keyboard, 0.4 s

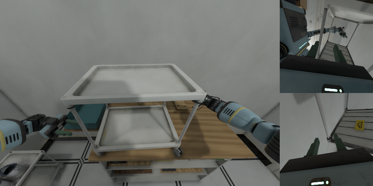R 289 328 513, -83 -32 45, -48 1 -88, 48. L -332 414 277, 99 2 -15, 15 0 99, 48. Base. Head 3 36. Camera 632, 0 58 81, 100 0 0

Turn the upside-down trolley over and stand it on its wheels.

L> a6 r2 w3 q2
